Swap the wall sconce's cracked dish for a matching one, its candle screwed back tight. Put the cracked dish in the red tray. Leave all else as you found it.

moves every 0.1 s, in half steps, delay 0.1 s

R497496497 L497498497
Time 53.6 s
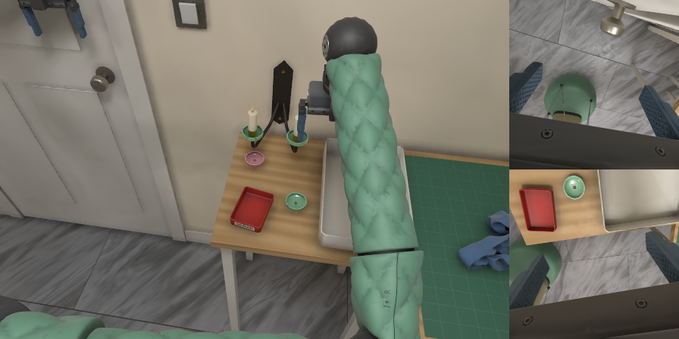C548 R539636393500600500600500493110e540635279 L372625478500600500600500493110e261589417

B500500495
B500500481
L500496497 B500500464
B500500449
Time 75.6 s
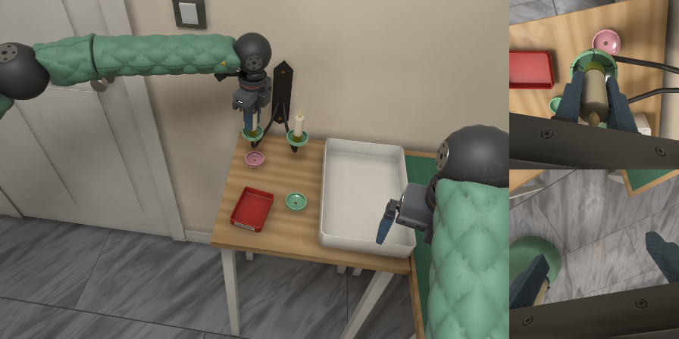C548 R567636328500600500593500463110e534635219 L498669441500600500553500585024e372612417

L501490498500384500500e529496477
L501490498500386500500e529498477
L501490498500384500500
L501490498500388500500
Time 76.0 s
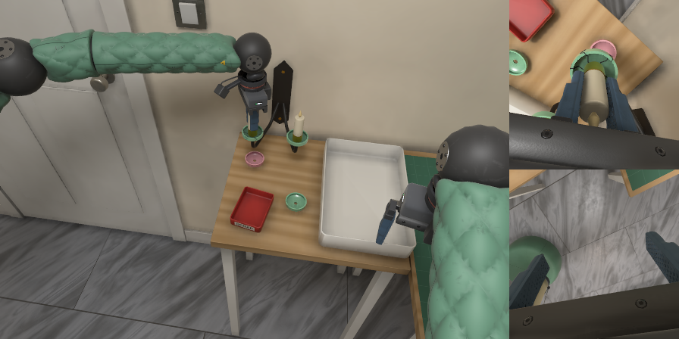C548 R567636328500600500593500463110e534635219 L498669441500600500471500596024e372608416

L501490498500384500500
L501490498500386500500
L500490500500384500500
L500490500500384500500
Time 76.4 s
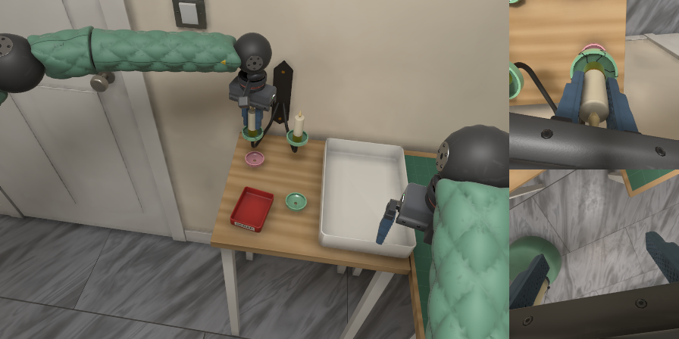C548 R567636328500600500593500463110e534635219 L498669441500600500406500534024e373606415

L500490500500386500500
L500490500500386500500
L498490499500388500500
L498490499500386500500e531496476
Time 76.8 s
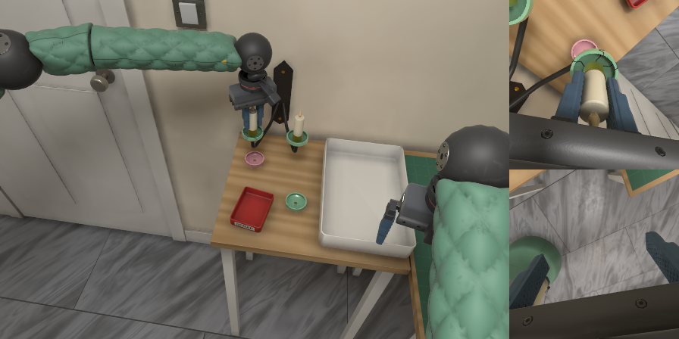C548 R567636328500600500593500463110e534636219 L498669441500600500412500452024e373603414

L498490499500388500500
L498490499500392500500
L498490499500410500500
L498490499500436500500
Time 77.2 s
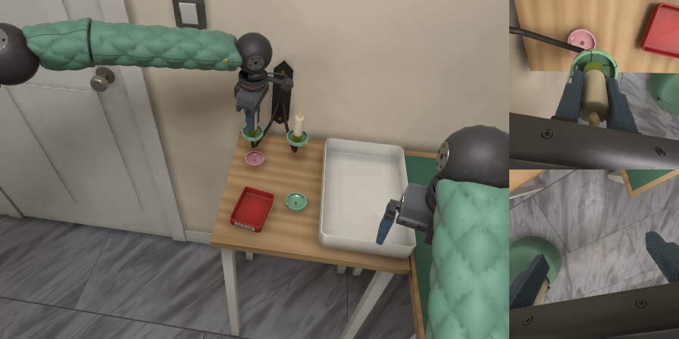C548 R567636328500600500593500463110e534635218 L498669441500600500465500406024e374598412

L496490498500464500500
hold
hold
hold
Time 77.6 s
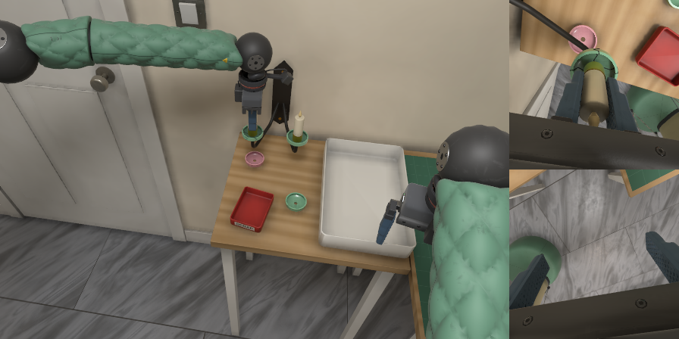C548 R567636328500600500593500463110e534635219 L498669441500600500495500400024e374597411

L495496496
hold
L494496498500500500500
hold
L496494498500510500510
L497492497500530500508
L496492498500558500500
L496496498500588500500
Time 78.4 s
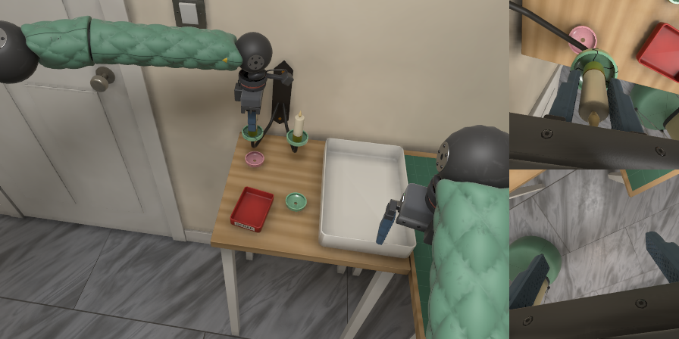C548 R567636328500600500593500463110e534635218 L498669441500600500486500401034e374597411

L497500501500604500500
L498498499500612500500
L496498498500612500500
L496498498500616500500
